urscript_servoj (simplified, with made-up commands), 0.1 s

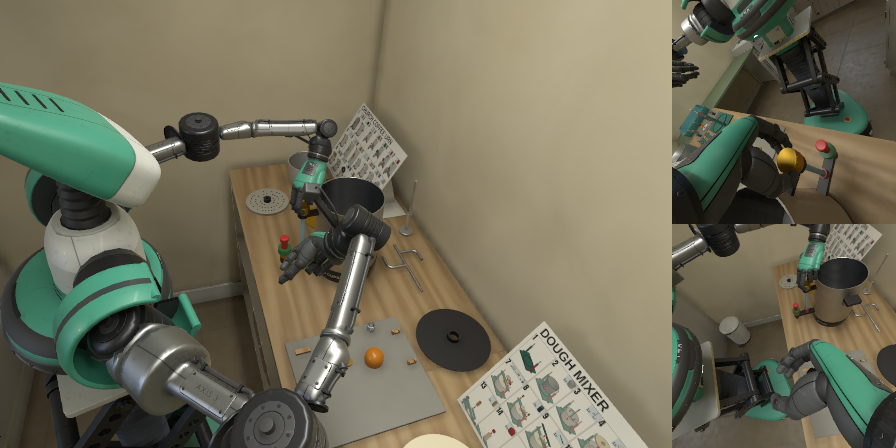R joints 118 72 -98 115 137 -85 15, 308 -170 412, -68 17 -71, 58 72 -38, 29, tips 15 25 124, 24 69 125, 6 69 125, -10 40 66, -21 39 60. L joints 95 20 -98 40 129 -108 -123, 534 165 262, 0 -2 -100, 83 56 -1, 30, tips 16 -22 124, 25 -68 126, 7 -67 126, -10 -43 56, -22 -41 51. Torso joints 322. Base. Camera 34 -704 1034, 45 63 -64, 84 -54 6
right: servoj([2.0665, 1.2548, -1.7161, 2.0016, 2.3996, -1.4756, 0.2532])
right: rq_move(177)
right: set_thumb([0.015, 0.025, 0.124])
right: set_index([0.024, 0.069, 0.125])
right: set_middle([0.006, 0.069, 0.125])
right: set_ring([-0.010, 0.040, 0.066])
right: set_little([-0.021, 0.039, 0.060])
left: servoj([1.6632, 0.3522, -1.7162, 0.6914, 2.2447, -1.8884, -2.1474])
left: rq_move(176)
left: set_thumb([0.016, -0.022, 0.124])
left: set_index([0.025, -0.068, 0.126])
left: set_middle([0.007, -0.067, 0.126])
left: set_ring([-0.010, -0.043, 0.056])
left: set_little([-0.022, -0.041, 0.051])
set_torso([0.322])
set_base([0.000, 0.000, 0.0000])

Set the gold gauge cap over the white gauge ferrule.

right: servoj([2.0670, 1.2545, -1.7160, 2.0022, 2.3991, -1.4756, 0.2542])
right: rq_move(176)
right: set_thumb([0.015, 0.024, 0.124])
right: set_index([0.024, 0.068, 0.125])
right: set_middle([0.006, 0.070, 0.125])
left: servoj([1.6572, 0.3975, -1.6970, 0.7373, 2.2701, -1.8411, -2.0444])
left: rq_move(180)
left: set_ring([-0.010, -0.043, 0.055])
left: set_little([-0.021, -0.041, 0.052])
set_base([0.000, 0.000, 0.0002])
